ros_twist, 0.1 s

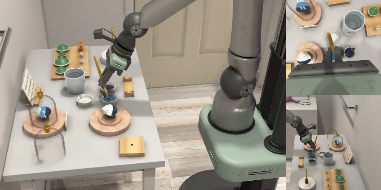R 483 -41 82, 48 -3 -88, -6 -100 0, 8. Camera 514 1023 777, -12 -81 -58, -99 14 1

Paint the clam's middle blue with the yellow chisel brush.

twist: {linear: {x: 0.002, y: 0.012, z: -0.002}, angular: {x: 0.00, y: 0.00, z: 0.00}}
gripper: {position: 0.000}
